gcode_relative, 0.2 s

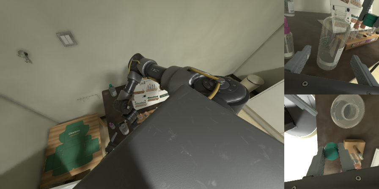R 308 -154 148, 0 0 -100, 99 -15 0, 27. L 334 -50 79, 47 -86 -22, -88 -48 0, 83. Base. Head -44 54. Camera 102 -50 864, 42 -41 -81, -70 -72 0

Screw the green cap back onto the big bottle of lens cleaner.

T1 G91 G1 X11.6 Y11.5 Z24.5 A-0.2 B0.3 C20.5 S17.5
